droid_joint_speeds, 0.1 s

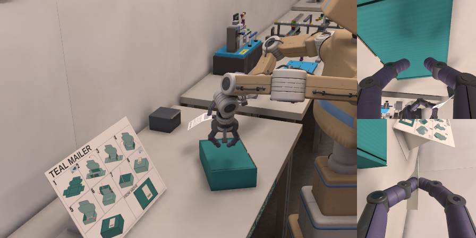R joints 73 56 -115 109 26 -10 82, 506 -167 965, 72 66 -22, 31 -2 95, 0, tips 0 -3 145, 0 7 146. L joints 103 15 -112 76 -48 27 -21, 468 57 946, -1 -45 -89, 100 -3 0, 19, tips 0 19 146, 0 -17 146. Torso joints 503. Base. Camera 567 1456 1662, 4 -91 -40, -100 -3 -3

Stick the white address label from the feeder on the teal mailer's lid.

[0.03, -0.35, -0.19, 0.26, 0.12, -0.27, -0.21, 1.00, 0.000, 0.000, 0.000, 0.000, 0.000, 0.000, 0.00, 0.00, 0.00, 0.00, 0.00, 0.00, 0.00, 0.84, 0.000, 0.000, 0.000, 0.000, 0.000, 0.000, 0.000, 0.000, 0.000, 0.00]
